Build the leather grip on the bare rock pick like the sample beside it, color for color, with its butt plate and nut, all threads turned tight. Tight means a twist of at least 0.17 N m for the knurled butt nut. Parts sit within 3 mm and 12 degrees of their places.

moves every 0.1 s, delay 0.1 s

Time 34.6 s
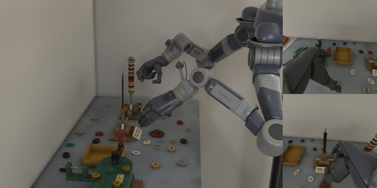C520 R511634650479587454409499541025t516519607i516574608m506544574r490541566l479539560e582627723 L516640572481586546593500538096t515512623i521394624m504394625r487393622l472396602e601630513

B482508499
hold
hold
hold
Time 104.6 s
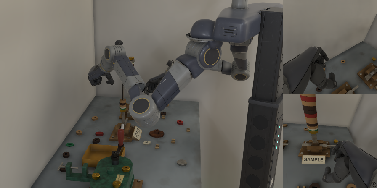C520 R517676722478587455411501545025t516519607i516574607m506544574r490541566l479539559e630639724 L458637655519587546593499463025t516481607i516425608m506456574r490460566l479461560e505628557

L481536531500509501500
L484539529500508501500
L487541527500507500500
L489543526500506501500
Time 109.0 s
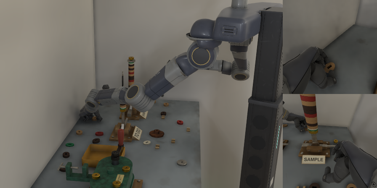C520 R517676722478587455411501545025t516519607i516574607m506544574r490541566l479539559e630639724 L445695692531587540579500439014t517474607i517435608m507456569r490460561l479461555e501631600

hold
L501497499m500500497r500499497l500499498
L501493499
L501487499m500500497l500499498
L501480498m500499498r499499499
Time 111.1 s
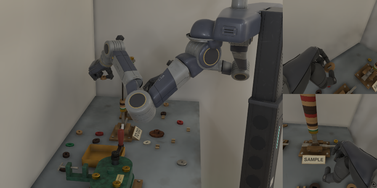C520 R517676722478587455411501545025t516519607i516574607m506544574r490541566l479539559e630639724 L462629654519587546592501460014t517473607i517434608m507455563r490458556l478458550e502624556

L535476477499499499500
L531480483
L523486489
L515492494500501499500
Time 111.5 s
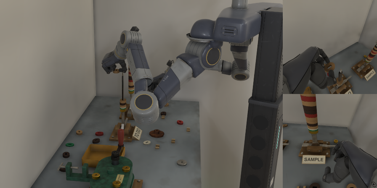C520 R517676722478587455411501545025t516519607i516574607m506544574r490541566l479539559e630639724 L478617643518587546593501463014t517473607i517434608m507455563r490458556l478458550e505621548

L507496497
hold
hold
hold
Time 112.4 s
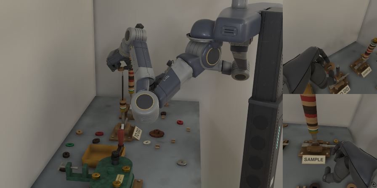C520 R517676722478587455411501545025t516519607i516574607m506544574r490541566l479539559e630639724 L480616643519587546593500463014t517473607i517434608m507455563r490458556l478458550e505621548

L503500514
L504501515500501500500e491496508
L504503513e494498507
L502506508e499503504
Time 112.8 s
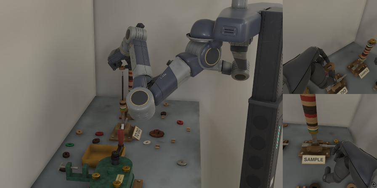C520 R517676722478587455411501545025t516519607i516574607m506544574r490541566l479539559e630639724 L482617650519587546592500461014t517473607i517434608m507455563r490458556l478458550e501619552

L502510504501501500500e504507501
L501511501
L501511499
L501512499t499496498i502508496r500499500
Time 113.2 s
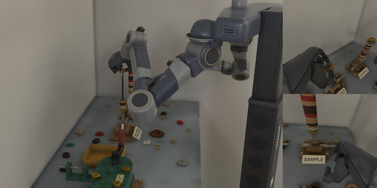C520 R517676722478587455411501545025t516519607i516574607m506544574r490541566l479539559e630639724 L482622651520586546592500460014t517473607i517434608m507455563r490458556l478458550e503623552

L501514499
L501518499
L501523500
L501529500e518517497
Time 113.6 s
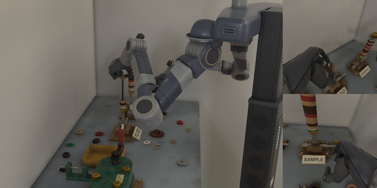C520 R517676722478587455411501545025t516519607i516574607m506544574r490541566l479539559e630639724 L482630651520586546592500461014t517473607i518435608m507455563r490457556l478458550e509629552

L501533500e522518497
L501535500e525519498
L501534500e524518499
L501530500e520514500
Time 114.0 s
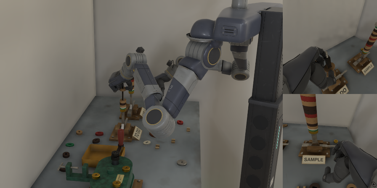C520 R517676722478587455411501545025t516519607i516574607m506544574r490541566l479539559e630639724 L482645651520586546592500461014t517473607i518435608m507455563r490457556l478458550e520637550

L501524500
L501515500
L501507500
L501503500
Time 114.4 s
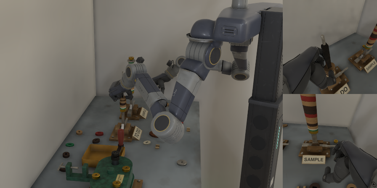C520 R517676722478587455411501545025t516519607i516574607m506544574r490541566l479539559e630639724 L482652651520586546592500461014t517473607i518435608m507455563r490457556l478458550e525640550

hold
hold
Li500506498
Lt500499499i500502499
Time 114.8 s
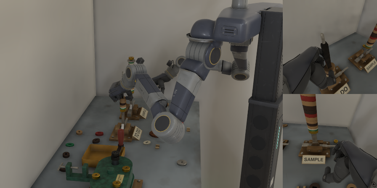C520 R517676722478587455411501545025t516519607i516574607m506544574r490541566l479539559e630639724 L482653651520586546592500461014t517473607i518435608m507455563r490457556l478458550e525640550

Lt500501500i500499500
Lt500503500i501498500
Lt499504501i500497500
Lt500505500i500496500
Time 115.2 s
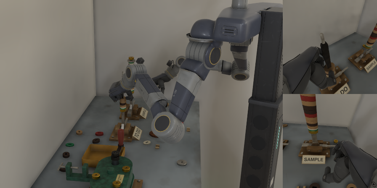C520 R517676722478587455411501545025t516519607i516574607m506544574r490541566l479539559e630639724 L482653651520586546592500461018t516476607i518432608m507455563r490457556l478458550e525640550

Lt500505500i499493500m500501505r500502504l500501503
Lm500502507r500501503
Li499497500m500502507r500502507l501502506
Li499499500m500500506l500501503
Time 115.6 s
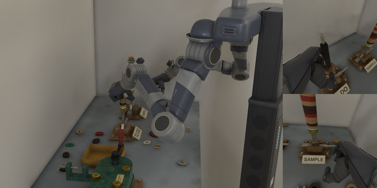C520 R517676722478587455411501545025t516519607i516574607m506544574r490541566l479539559e630639724 L482653651520586546592500461025t516481607i517426608m507457569r490458559l478459553e525641550

L501499499r500500504
L501498498r500500502l500500502
L500496496m500500501r500500502
L498492493
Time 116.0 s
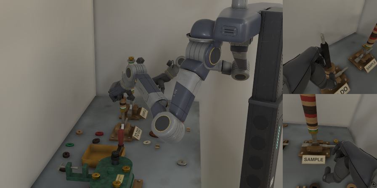C520 R517676722478587455411501545025t516519607i516574607m506544574r490541566l479539559e630639724 L482652651520586546592500461025t516481607i517426608m507457573r490459565l478460557e525640550

L495491491500502500500r500500501l500500502
L491494488500505500500
L487498486500509500500l501500501
L483505486500513500500
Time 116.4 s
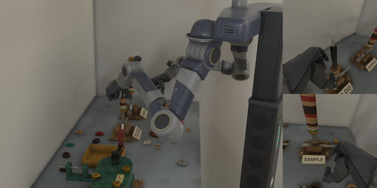C520 R517676722478587455411501545025t516519607i516574607m506544574r490541566l479539559e630639724 L479650647522586545590500456025t516481607i517426608m507457574r490460566l478460559e524638547

L479510488500516500500
L476514492500517500500
L474516498500518501500
L473517503500519501500
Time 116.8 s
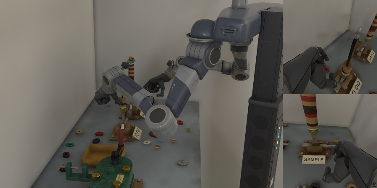C520 R517676722478587455411501545025t516519607i516574607m506544574r490541566l479539559e630639724 L469655642533586538576499435025t516481607i517426608m507457574r490459566l479460559e519632545

L472519507500518500500
L474523508500518500500
L477527508500518501500
L482534506500517501500e477493532
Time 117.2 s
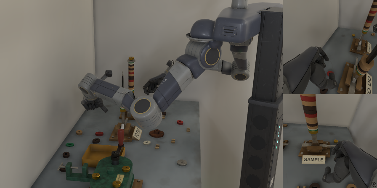C520 R517676722478587455411501545025t516519607i516574607m506544574r490541566l479539559e630639724 L456666646543586526552499415025t516481607i517426608m507457574r490459566l479460559e504627558

L487540505500516501500e481495534
L493542503500515501500e485498535
L496539502500513501500
L497528501500508501500
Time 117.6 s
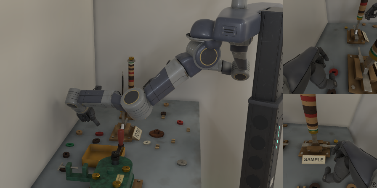C520 R517676722478587455411501545025t516519607i516574607m506544574r490541566l479539559e630639724 L452683647548586516531500405025t516481607i517426608m507457574r490459566l479460559e497626573

L499516500499505501500
L500507499
hold
hold
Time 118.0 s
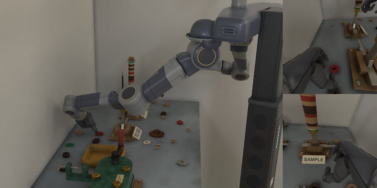C520 R517676722478587455411501545025t516519607i516574607m506544574r490541566l479539559e630639724 L452688647548587513527499404025t516481607i517426608m507457574r490459566l479460559e496625577

hold
L502502500
L504505500501500500500
L506509501
L507511501
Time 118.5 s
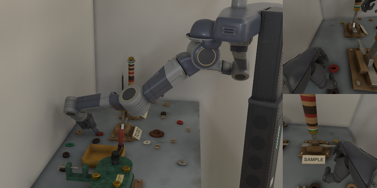C520 R517676722478587455411501545025t516519607i516574607m506544574r490541566l479539559e630639724 L452690648548587514527500404025t516481607i517426608m507457574r490459566l479460559e496626577

L508511501500501500500
L507510501
L505507501
L503504500
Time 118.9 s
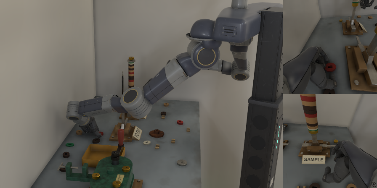C520 R517676722478587455411501545025t516519607i516574607m506544574r490541566l479539559e630639724 L455695648548587513526500403025t516481607i517426608m507457574r490459566l479460559e498629579

hold
hold
Lt500496500i500504500
Lt500495500i500505500
Li500505500
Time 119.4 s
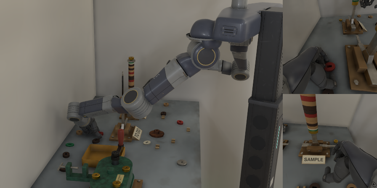C520 R517676722478587455411501545025t516519607i516574607m506544574r490541566l479539559e630639724 L455696648548587513526500403022t516479607i517428608m507457574r490459566l479460559e498629579

Li501505500
Lt501498500i501505500
Lt501498500i501505500
Lt501497499i501505500
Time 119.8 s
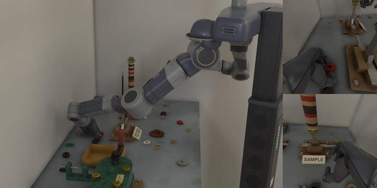C520 R517676722478587455411501545025t516519607i516574607m506544574r490541566l479539559e630639724 L455695648548587513526500403015t517476607i518434608m507457574r490459566l479460559e498629579

Lt500500499i500501499
Lt500498498i500503498m500500499r500500499l500500499
Lt500495498i501505497m500500497r500500497l500500497
Li501505498
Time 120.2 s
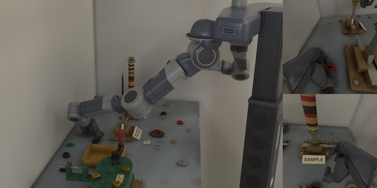C520 R517676722478587455411501545025t516519607i516574607m506544574r490541566l479539559e630639724 L455695648548587513526500403015t517475606i518435608m507457574r490459566l479460559e498629579

Lt500494499i501507498m500500497r500500497l501500498
Lt500495498m500500497r500500497l501499498
Lm500500497l500499498
Li501507497m500500497r500500497l500500498
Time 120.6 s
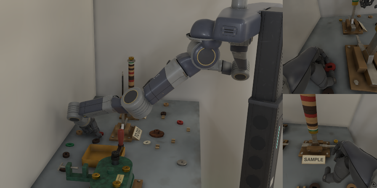C520 R517676722478587455411501545025t516519607i516574607m506544574r490541566l479539559e630639724 L455695648548587513526500403013t518474607i518435608m507457568r490460561l479460555e498629579

Lm500500497l500500498
L501497500m500500497r500499497l500500498
L502494500
L501488499m500499498l500499498
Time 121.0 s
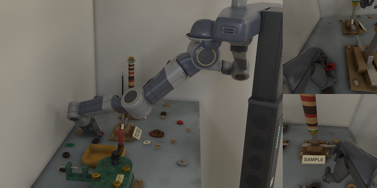C520 R517676722478587455411501545025t516519607i516574607m506544574r490541566l479539559e630639724 L455694649548587513526500403013t518474607i517435608m507457565r491459558l479460553e498629578

L501482498500499500500m500499498r499499498
L500474497500497500500e499495484
L500468495500495500500e501494478
L500462492500491500500e505496473
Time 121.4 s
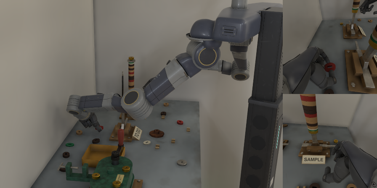C520 R517676722478587455411501545025t516519607i516574607m506544574r490541566l479539559e630639724 L455684648547587515530500405014t518474607i517435608m507456563r490458556l478459551e498627571

L500460489500488500500e508497470
L502462488500485500500
L505466488500484499500
L509471489501483499500
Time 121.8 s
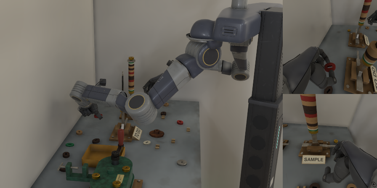C520 R517676722478587455411501545025t516519607i516574607m506544574r490541566l479539559e630639724 L455669644544587523547500412014t518474607i517435608m507456563r490458556l478459551e502627560

L511474489500482500500
L512475490500482500500e519500476
L513476490500483500500e517499479
L512477490500483499500e516499482
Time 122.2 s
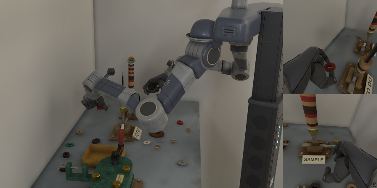C520 R517675722478587455411501545025t516519607i516574607m506544574r490541566l479539559e630639724 L459658639536587534569500428014t518474607i517435608m507456563r490458556l478459551e511628548

L512477490500482499500e515499484
L512476491500482500500e514499486
L511476491500483500500e512499489
L511476491500483499500e509498491
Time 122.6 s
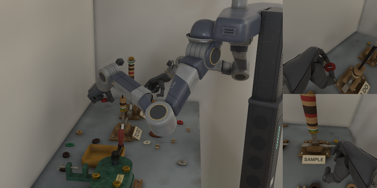C520 R517675722478587455411501545025t516519607i516574607m506544574r490541566l479539559e630639724 L464646635524587543588500452014t518474607i517435608m507456563r490458556l478459551e519628539

L511477491500483499500t498495497m500499500r500499500e506498493
L510479492501485500500e505499495
L508482493501487500500
L506488495500491500500
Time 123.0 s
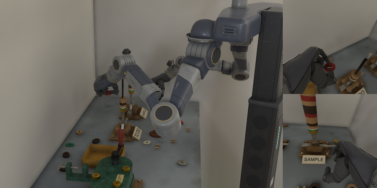C520 R517676722478587455411501545025t516519607i516574607m506544574r490541566l479539559e630639724 L467638632514586548596500471014t516473607i517435608m507455563r490457556l478459551e522627537

L504493497499495500500
L502496499500498500500
hold
hold
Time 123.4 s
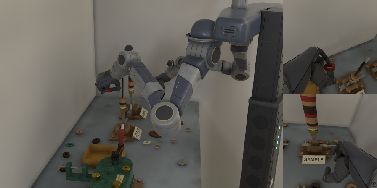C520 R517676722478587455411501545025t516519607i516574607m506544574r490541566l479539559e630639724 L468635631511587549598500478014t516473607i517434608m507455563r490457556l478459551e522627537

R501499500 L501499499
R501494500e499495501 L501495499e498493500
R501486500e499487501 L501486499e498485500
R501479499e499481501 L501479500e497480501
R501476499e499479501 L501476500e497478501
